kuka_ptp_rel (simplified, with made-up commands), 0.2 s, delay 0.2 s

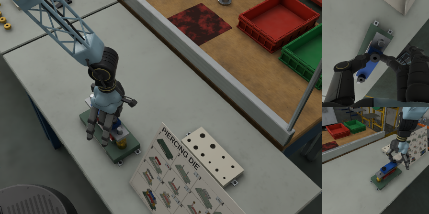R joints -19 28 -30 126 26 32 113, 566 -60 1021, 0 0 -100, -80 -60 1, 24, tips 0 -25 176, 30 99 175, 0 22 177, -30 101 174. Torso joints 606. Base. Camera 388 -820 2118, 26 54 -80, 90 -43 0

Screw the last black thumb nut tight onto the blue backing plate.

PTP_REL {A1 -1.55, A2 0.31, A3 -1.84, A4 0.02, A5 0.95, A6 0.57, A7 5.40}
GRIP(25.7)
SET_thumb({thumb_x 0.0, thumb_y -3.2, thumb_z 1.0})
SET_middle({middle_x 0.0, middle_y 5.0, middle_z 1.0})
